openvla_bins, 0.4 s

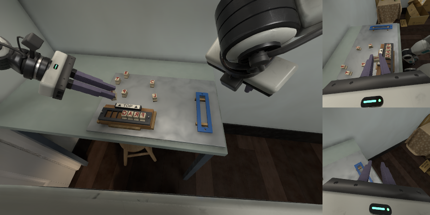R 218 -66 357, 49 7 87, 68 59 -43, 35. L -170 -52 438, 76 26 60, 14 83 -54, 21. Base. Camera 443, 0 -59 -80

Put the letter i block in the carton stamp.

128 128 128 128 128 128 69 138 159 122 131 158 159 0 128 128 128
